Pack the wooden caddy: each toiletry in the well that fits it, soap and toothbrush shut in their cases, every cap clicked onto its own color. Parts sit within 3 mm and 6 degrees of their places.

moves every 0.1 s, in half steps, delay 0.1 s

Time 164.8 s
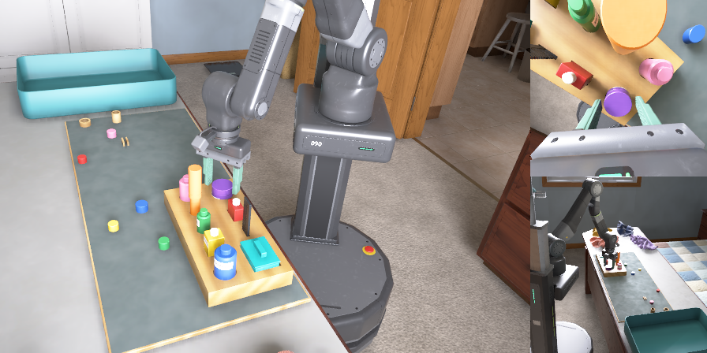C533 R487653473500600500409500542061e519507487

R449454547500524500500
R434472561500532500500
R428494567500536500495
R425508567500536500500
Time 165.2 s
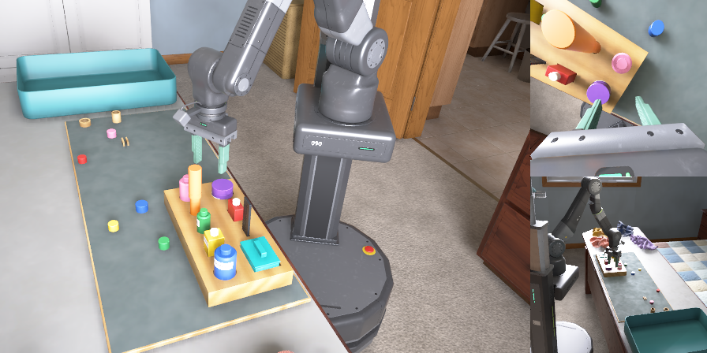C533 R477646482500600500417500555061e516504496

R426510565500536500490
R432510565502536501500
R434510561502534501496
R434510559500534503500
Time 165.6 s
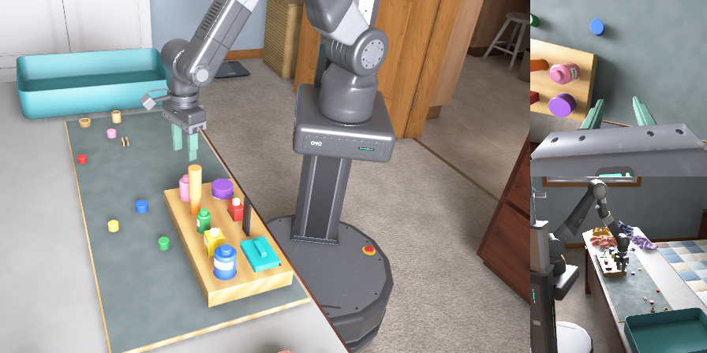C533 R459648498501600500438501578047e501509506

R434510559499536502495
R435510560500536500500
R435510560502536501500
R435510560502536501500
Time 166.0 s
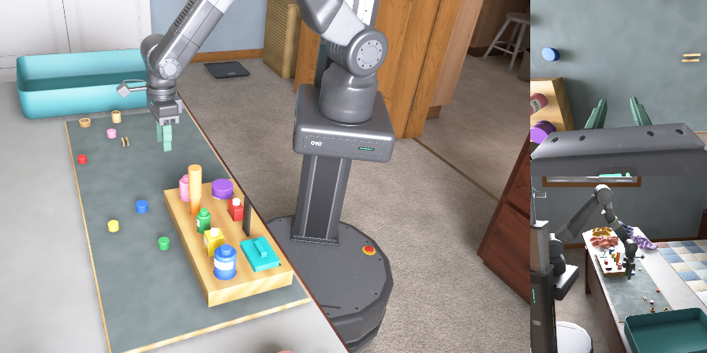C533 R444651511500600499461501592042e492514514

R434508559500536500500
R433510560500536500500
R433510563502536501500
R430510563502534501500
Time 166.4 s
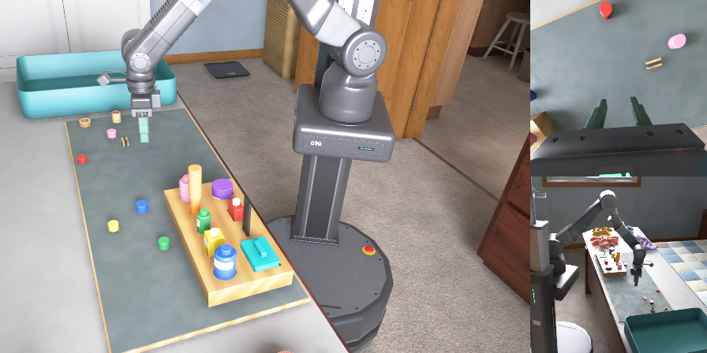C533 R429653524501600500488500599042e483520522

R428510564500534500500
R425512567499534502500
R428514567500532503500
R439514555502526501500
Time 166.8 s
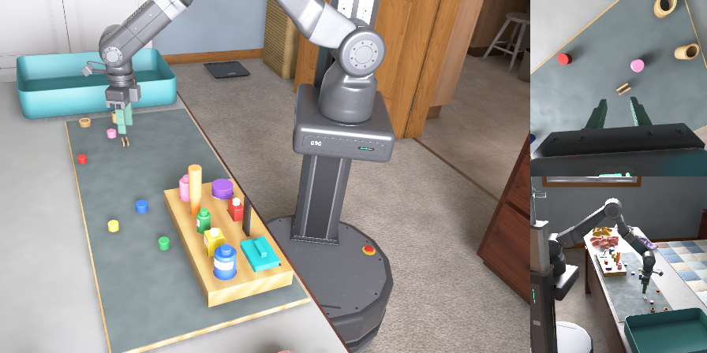C533 R415655536501600499511501599042e476527529

R454514541500518500500
R471512526500510500500
R484512516
R494508505
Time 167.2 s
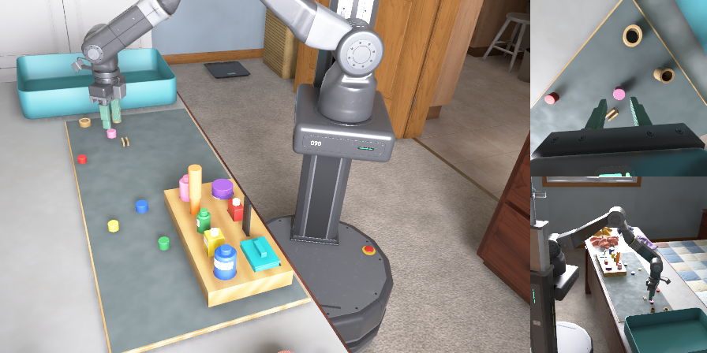C533 R404659546501600499525500597042e470537535

R499506502
hold
hold
hold
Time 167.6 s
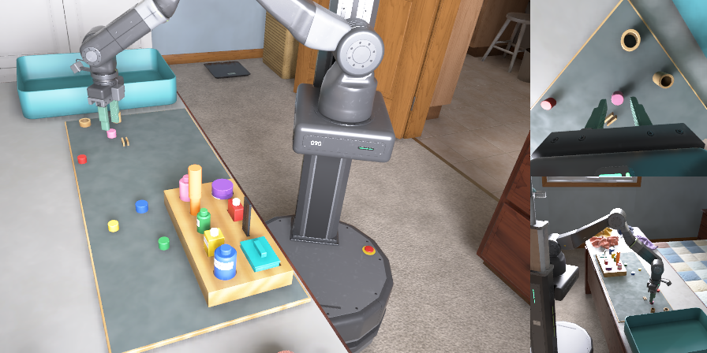C533 R403660547500600500525500597042e469538535

hold
hold
R502498497
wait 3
R501516498
R502530497
